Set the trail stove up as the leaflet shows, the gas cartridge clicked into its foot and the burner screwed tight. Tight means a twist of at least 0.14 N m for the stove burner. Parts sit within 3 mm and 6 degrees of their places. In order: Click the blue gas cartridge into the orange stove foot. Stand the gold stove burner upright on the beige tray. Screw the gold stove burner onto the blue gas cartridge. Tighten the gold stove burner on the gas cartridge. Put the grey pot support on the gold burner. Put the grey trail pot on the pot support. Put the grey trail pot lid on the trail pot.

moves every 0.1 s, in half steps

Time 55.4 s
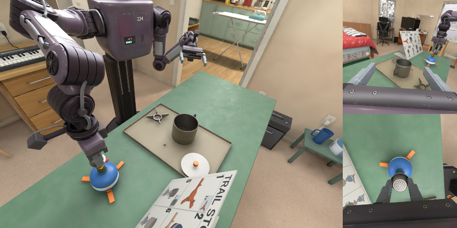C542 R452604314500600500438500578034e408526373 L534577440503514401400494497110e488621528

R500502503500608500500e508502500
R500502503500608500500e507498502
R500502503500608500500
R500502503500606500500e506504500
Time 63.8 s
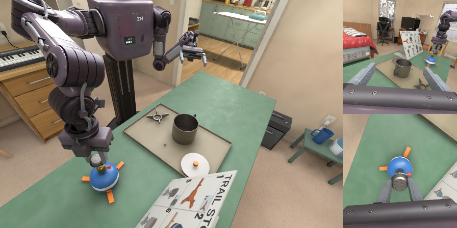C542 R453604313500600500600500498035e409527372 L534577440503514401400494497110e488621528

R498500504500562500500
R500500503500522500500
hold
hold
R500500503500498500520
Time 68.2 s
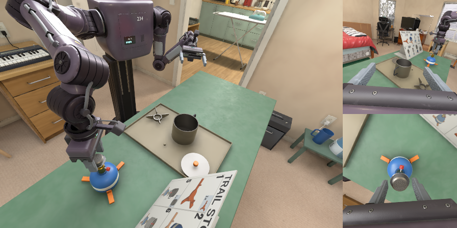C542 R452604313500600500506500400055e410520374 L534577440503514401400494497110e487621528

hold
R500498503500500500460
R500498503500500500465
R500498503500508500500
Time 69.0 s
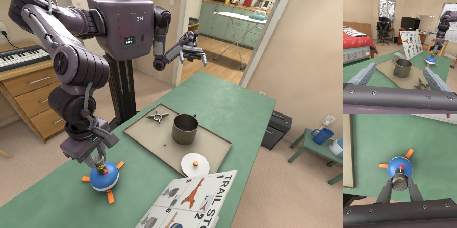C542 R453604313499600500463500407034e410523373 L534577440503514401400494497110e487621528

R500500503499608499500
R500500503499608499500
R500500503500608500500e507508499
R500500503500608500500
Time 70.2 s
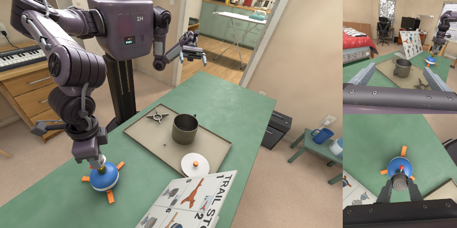C542 R452604313500600500471500596034e409526373 L534577440503514401400494497110e488621528

R500504503500606500500
R500506503500608500500e506502500
R500508503500608500500
R501508501500608500500e506504500
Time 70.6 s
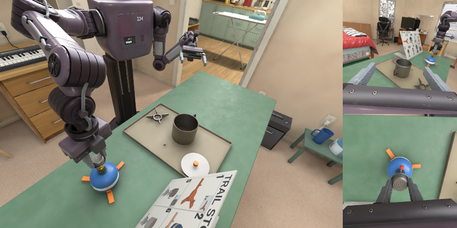C542 R452604314500600500559500581034e409527372 L534577440503514401400494497110e488621528

R500510503500608500500e503504500
R500510503500608500500e503502500
R500510503500608500500e501506499
R500510503500600500500e500512497
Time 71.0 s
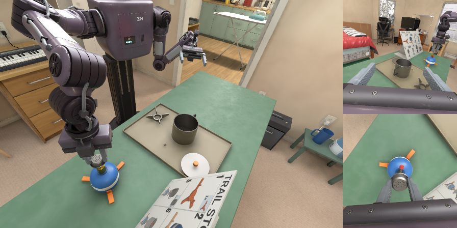C542 R453604314500600500599501512035e409526372 L535577440503514401400494497110e488621528

R500510503500562500500
R500508503500522500500
hold
R500508503501502499500
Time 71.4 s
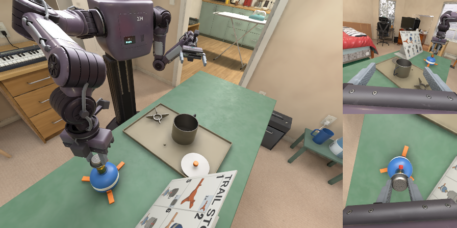C542 R453605313499600500599501485034e409527372 L534577440503514401400494497110e488621528

hold
hold
R500504503
R500500503
R500490503
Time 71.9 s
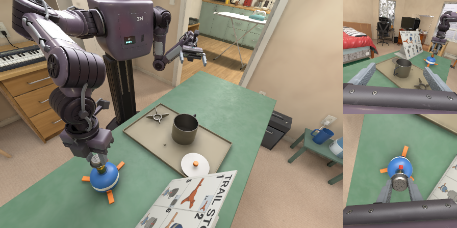C542 R453605313500600500599500484034e409527372 L535577440503514401400494497110e488621528

R500482503
R500482503
hold
R500492506
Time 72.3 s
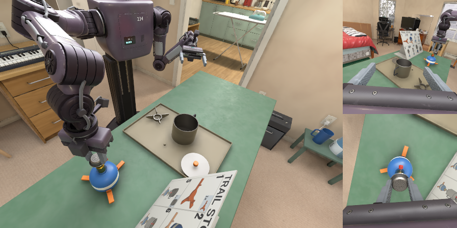C542 R453603313500600500599500484034e409526372 L534577440503514401400494497110e488621528

hold
hold
R500504503
R498510504
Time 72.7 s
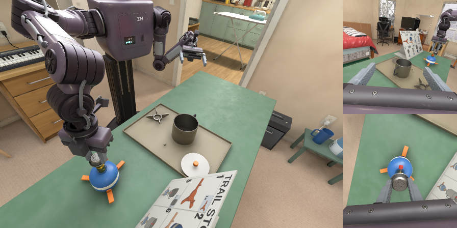C542 R453603313500600500599500484034e409526372 L534577440503514401400494497110e488621528

R498508504
R500504506
hold
hold
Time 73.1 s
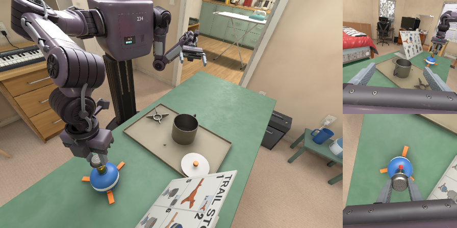C542 R453604313500600500599500484034e408527372 L534577440503514401400494497110e488621528

hold
R500500503500500500521
hold
hold
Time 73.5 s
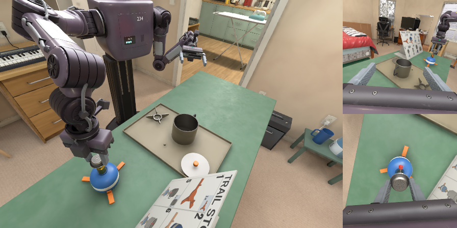C542 R453605313500600500599500484048e409527372 L534577440503514401400494497110e488621528

hold
hold
hold
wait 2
R501472507500488500500e504484507
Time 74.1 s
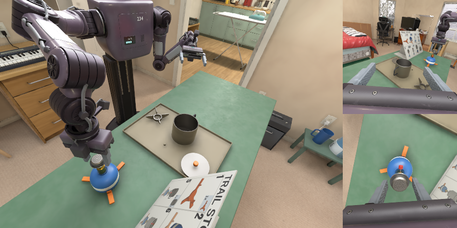C542 R453604313500600500599500485055e409527372 L534577440503514401400494497110e488621528

R504448513500472497500e502464511
R510454532500444494500e482464510
R514474549499418493500e466474507
R517490558498408491500e459484505
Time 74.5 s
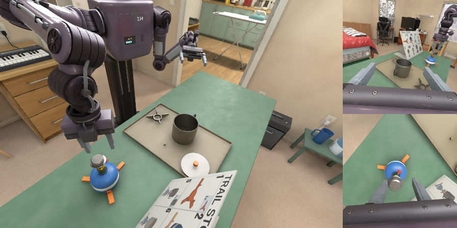C542 R455596321504600500594496533055e403520374 L534577440503514401400494497110e487621528

R518498559498406491500e460490506
R521504559496406490500e467492505
R521506559496408490500e474494504
R519506558493408490500e474496504
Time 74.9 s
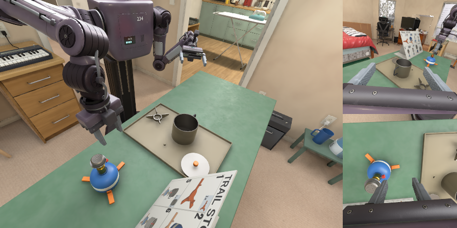C542 R460597333510599503549493587055e394518376 L535577440503514401400494497110e488621528

R519508558491406490500e474498504
R519510558489406488500e476498506
R519510558489408488500e477508502
R519510558488408489500e477516499
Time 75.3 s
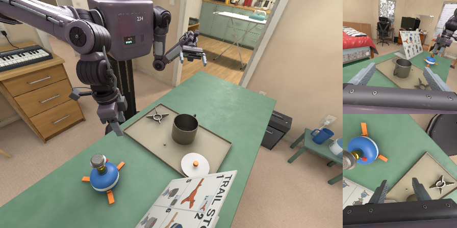C542 R464600345517599504479499598055e388518377 L534577440503514401400494497110e488621528

R519512558487408488500e480522496
R519514558485408486500e482522498
R518514556482408486500e483518499
R518514556481408485500e485520498
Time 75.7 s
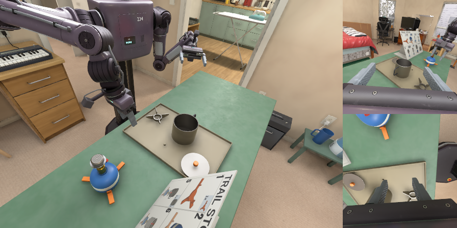C542 R469603357523597506422515560055e383523377 L534577440503514401400494497110e488621528

R520514555480408486500e489516497
R518516556478410485500e495520497
R520516555478410485500e495518497
R517518555475410484500
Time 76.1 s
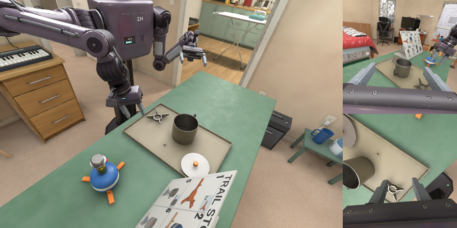C542 R472607368528596508404528502055e380527376 L535577440503514401400494497110e488621528

R518518553473412484500
R518522556473412484500
R520522555471412483500
R518522553470412481500
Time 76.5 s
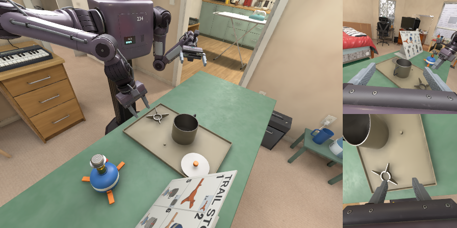C542 R477612381535593509436531430055e380528376 L535577440503514401400494497110e488621528

R517524552468412483500
R516526550466412483500
R516530548466414483500
R513534542466418483500e509526492
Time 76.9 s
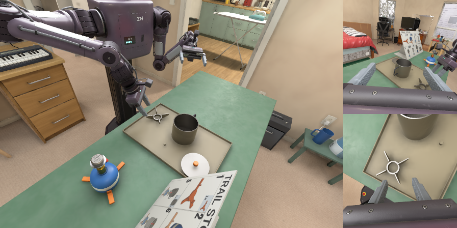C542 R481619391541591510497513401055e382530375 L535577440503514401400494497110e488621528

R510536532468424483500e507530493
R505524517479454489500e504518496
R501506507493484495500
hold
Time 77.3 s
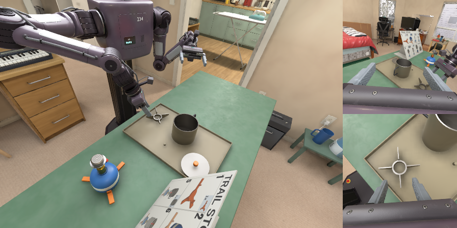C542 R482623394543589512526500403055e383534374 L535577440503514401400494497110e488621528

hold
hold
hold
R499498499
hold
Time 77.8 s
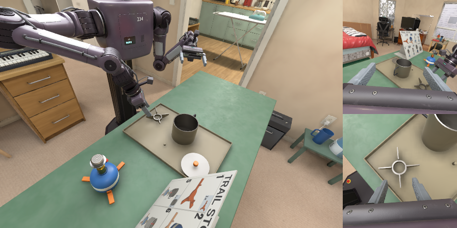C542 R482623394544589512526500403055e383534374 L535577440503514401400494497110e488621528

hold
hold
R503528503500500500469
R507554505
R507556505e523532490
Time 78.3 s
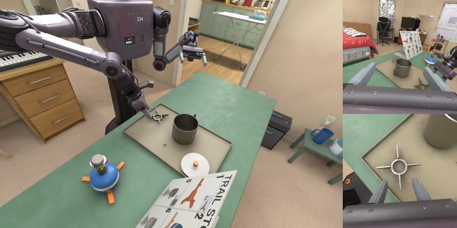C542 R483629394543589512526500403055e385536373 L534577440503514401400494497110e488621528

R505544503e515530492
R503524503e510518496
R500506503
hold
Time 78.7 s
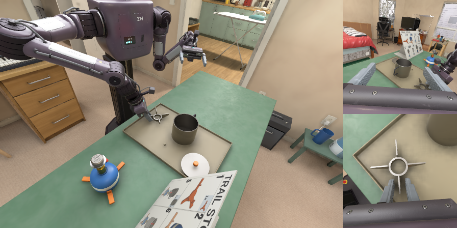C542 R484635395543589512526500403024e387541372 L534577440503514401400494497110e488621528

R499498501
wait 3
R499498501500500500476
hold
hold
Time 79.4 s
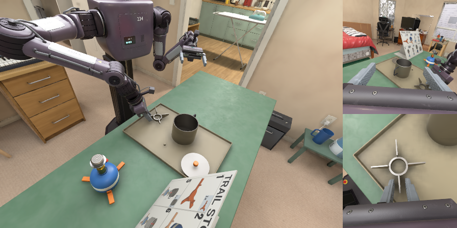C542 R483635394543589512526500403024e387541372 L535577440503514401400494497110e488621528

hold
hold
hold
hold
hold
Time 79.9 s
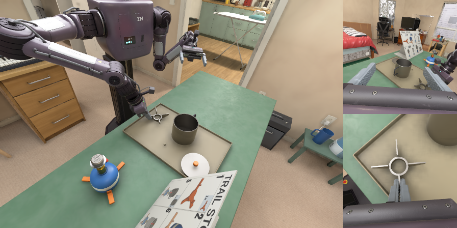C542 R483635394543589512526500403002e387541372 L535577440503514401400494497110e488621528

R500488503
R500470503
R496448493499504499500
R490428480499512499500
